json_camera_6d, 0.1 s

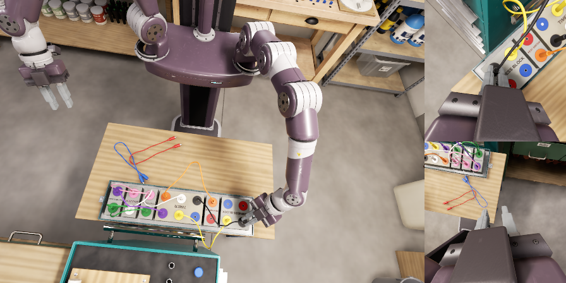R -460 -116 646, 2 77 64, -96 19 -20, 30. L 127 284 765, -53 59 61, -53 -79 31, 11. Base. Camera 873, 11 -41 -90
{"right": {"position": [-0.460, -0.116, 0.646], "rotation": [0.273, 0.612, -0.742, -0.962, 0.186, -0.200], "gripper": 0.030}, "left": {"position": [0.127, 0.284, 0.765], "rotation": [-0.662, 0.153, -0.734, -0.526, -0.793, 0.309], "gripper": 0.011}, "base": [0.000, 0.000, 0.000]}

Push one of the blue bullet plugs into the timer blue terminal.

{"right": {"position": [-0.460, -0.116, 0.646], "rotation": [0.272, 0.613, -0.742, -0.962, 0.186, -0.199], "gripper": 0.030}, "left": {"position": [0.127, 0.287, 0.770], "rotation": [-0.662, 0.153, -0.734, -0.527, -0.791, 0.311], "gripper": 0.000}, "base": [0.000, 0.000, 0.000]}
